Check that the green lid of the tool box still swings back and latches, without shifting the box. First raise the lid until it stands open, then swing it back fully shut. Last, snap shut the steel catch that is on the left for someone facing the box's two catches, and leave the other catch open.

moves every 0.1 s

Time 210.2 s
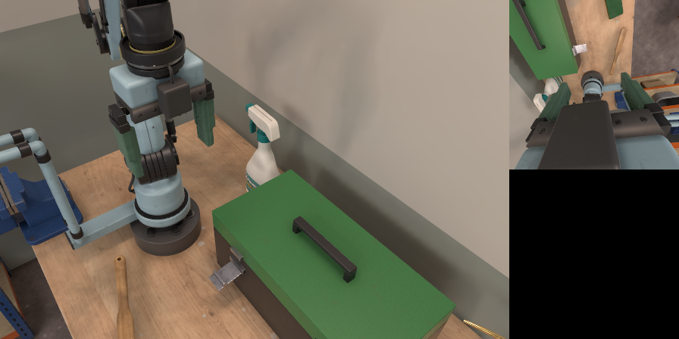C542 R477590361500600500420500440094

R500500500500500500480
R502508502502500498500
R505521504505500494500
R508534506507500490500
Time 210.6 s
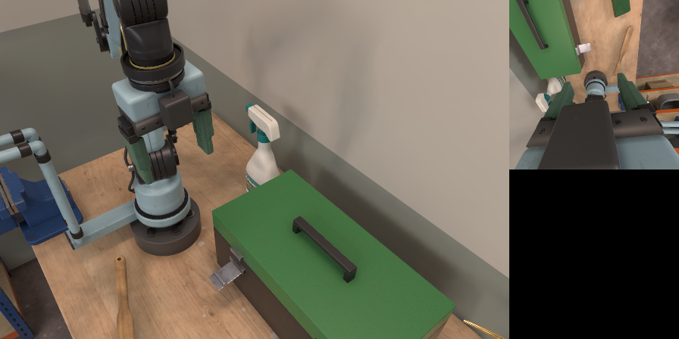C542 R478596362506600504420507440075

R510542507509500487500
R511546509511500485500
R512547509512500485500
R512547509511500485500
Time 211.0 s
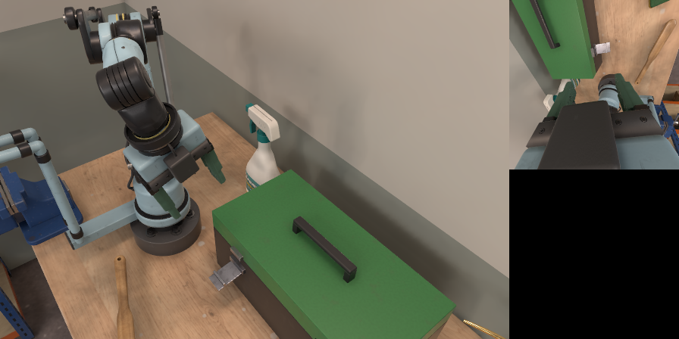C542 R483615365526594520424533443074

R512546509511500486500
R512547510511500486500
R513546510511500485500
R513545510511500485500
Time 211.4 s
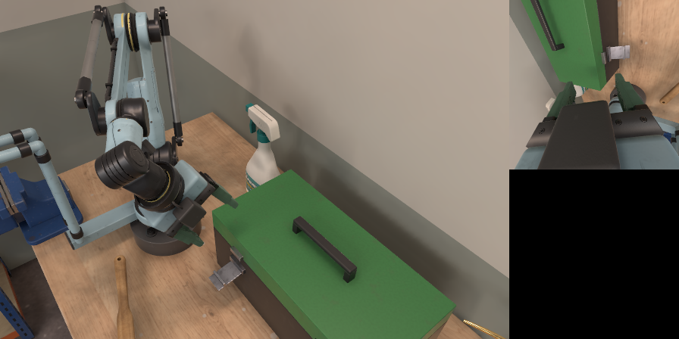C542 R489635370546582534435557451074

R513545510511500486500
R512540509510500487500
R510531507508500490500
R506520505505500494500
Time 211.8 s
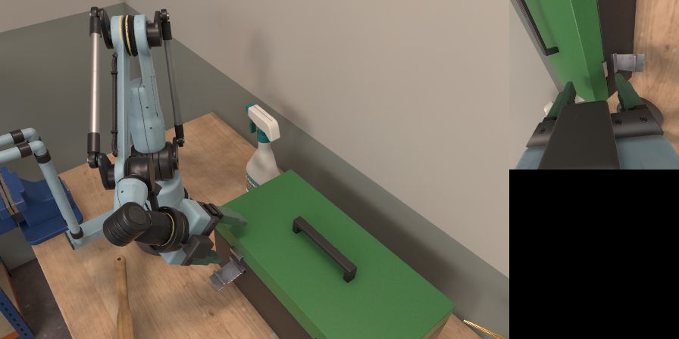C542 R493650373559568544446574460074

hold
R501502500
hold
R500500500
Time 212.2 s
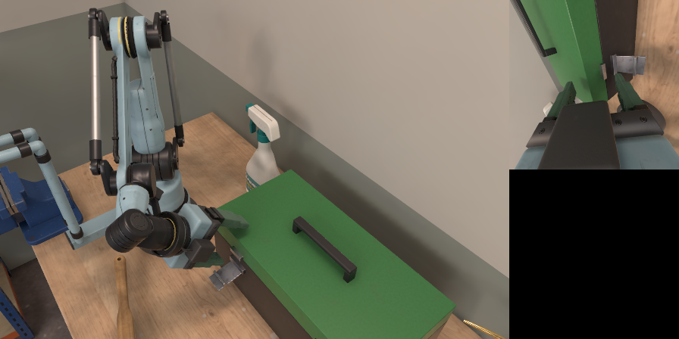C542 R494651373559567545446574460074

R501501501500500499500
R508507505503500496500
R513511509505500493500
R513508510504500494500
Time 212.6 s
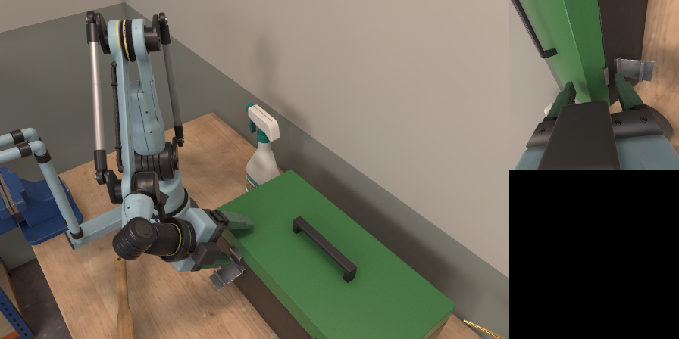C542 R497654376563561548451579463074

R509504508503500496500
R505499504
R502494501
R501489500
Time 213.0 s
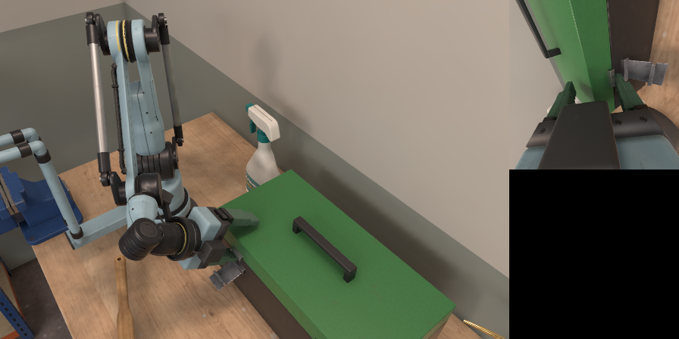C542 R499653378565559549453581465074

R502485500
R508484497
R513482495500500499500
R511477497502500497500
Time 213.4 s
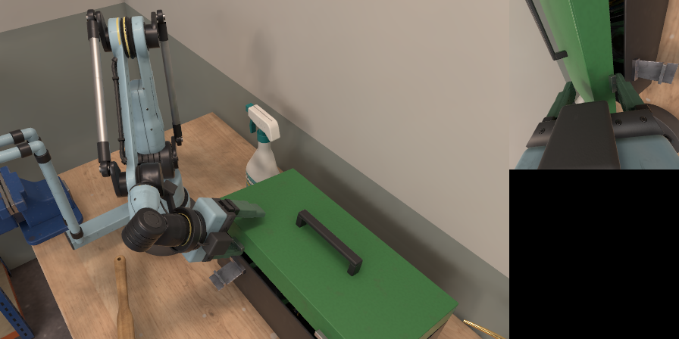C542 R502646376565558549453581465075

R507471501503500495500
R506469503504500494500
R507469504504500494500
R508473505504500494500
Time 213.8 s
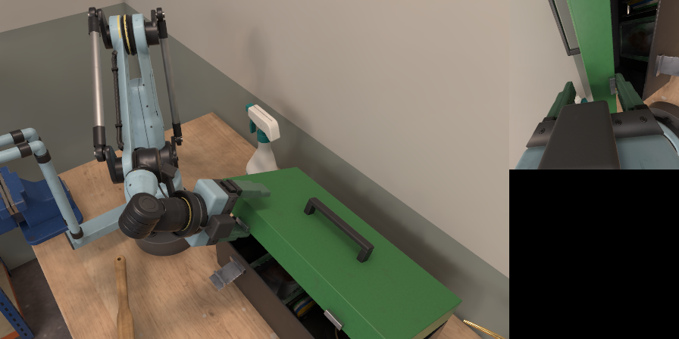C542 R505634378569551552459586469074

R509476507504500495500
R512477510
R516477512501500499460
R518478514500500499460
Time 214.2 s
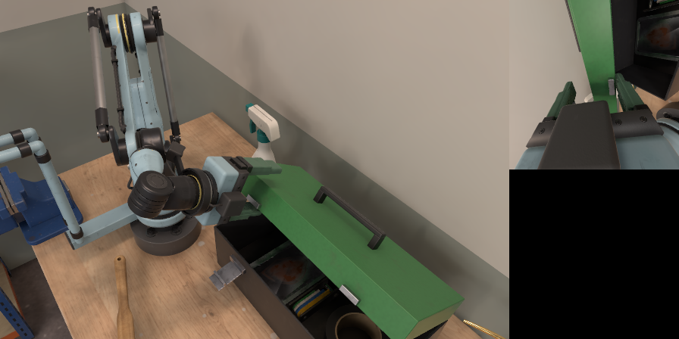C542 R510624382570548553462588472074

R519480514499500500460
R519483514498501502500
R520484515497501505500
R520486515495500508460
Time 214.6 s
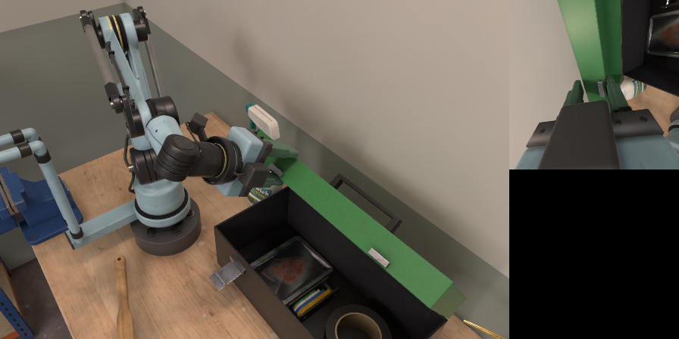C542 R518618387569551551459586469044

R521487515492500510500
R521488515491500511500
R521490516491500512500
R522492516490500513500
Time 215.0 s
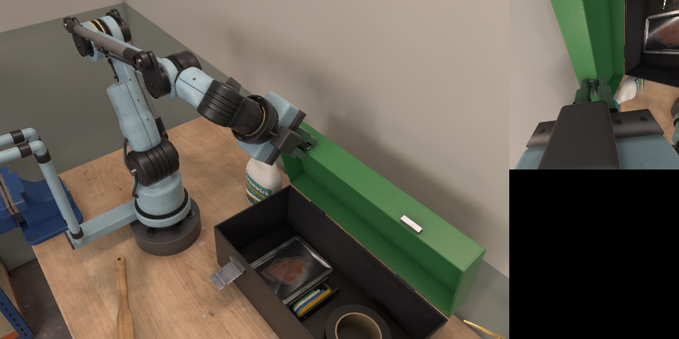C542 R526613394559568544446574459019

R523494517489500514500
R525496518489500515500
R526498519489500515500
R525500519489500514500
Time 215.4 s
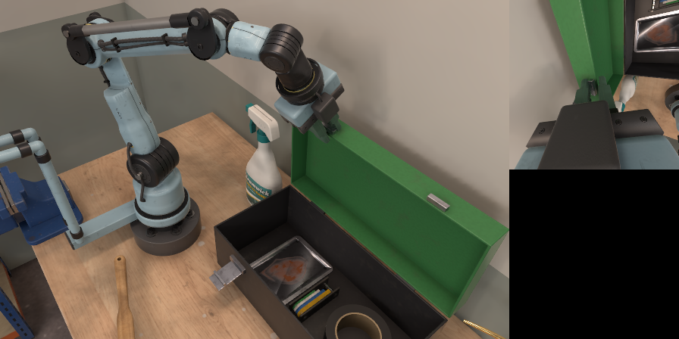C542 R538611403539587530431550448019

R524502518490500513500
R522503516491500513500
R520504514491500512500
R515505511493500509500
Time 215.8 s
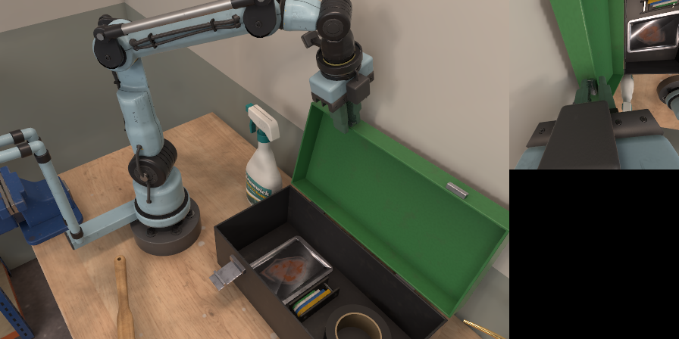C542 R546612409525595518424531443019

R511504508496500506513
R505502503498500504500
hold
hold
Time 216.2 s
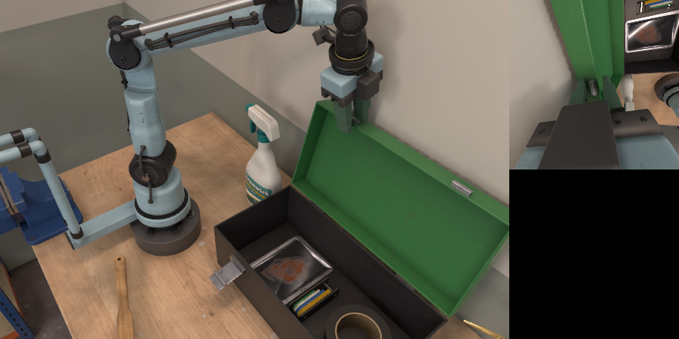C542 R549613411519597514422523442032

hold
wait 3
R500500500500500500487
hold
hold
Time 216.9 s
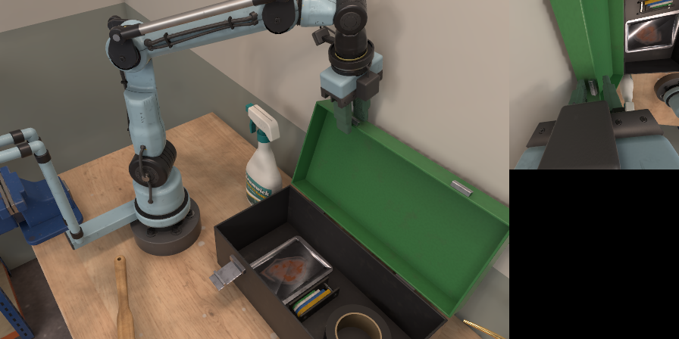C542 R549613411519597514422524442032

hold
hold
hold
R499500499500500499500
R494499496502500496500
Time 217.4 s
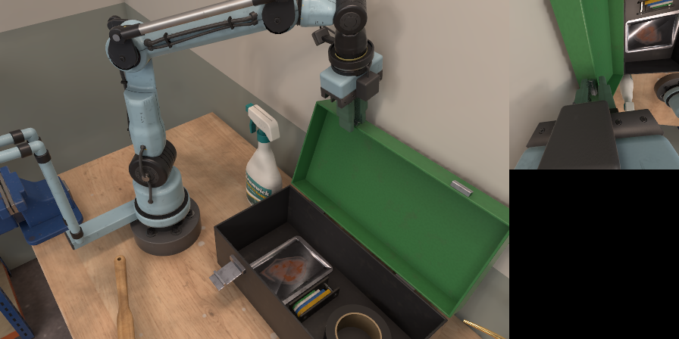C542 R549613411519597514423524441019

R489497492505500494500
R484496488507500491500
R480496485509500488500
R476497483510500486500
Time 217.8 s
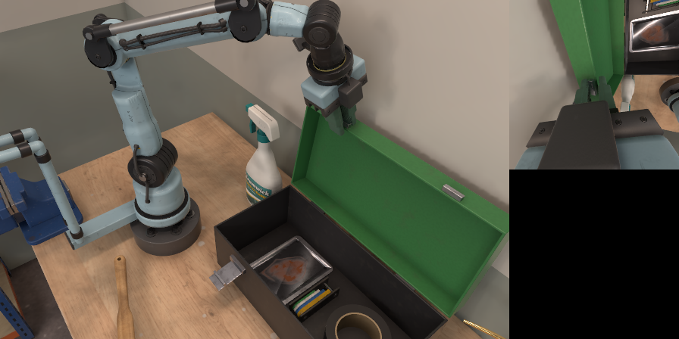C542 R543612406532592524427540445019

R475498481510500486500
R474501480511500485500
R473503480511500485500
R473506480511500485500
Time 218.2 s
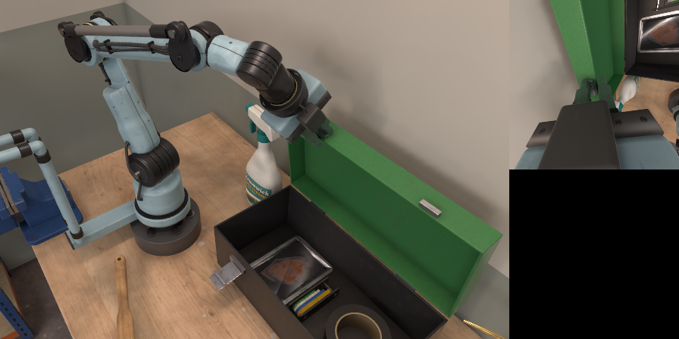C542 R533611399548580536436561452019

R474508481511500485500
R474511480511500485500
R475513481511500486540
R476514482509500489540
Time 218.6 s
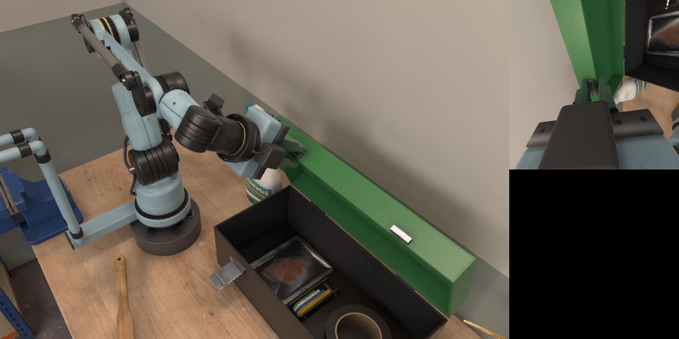C542 R521615390566557549454582466019

R477515483507500492540
R479516484504500495540
R480518485502499498540
R482520486501499500538
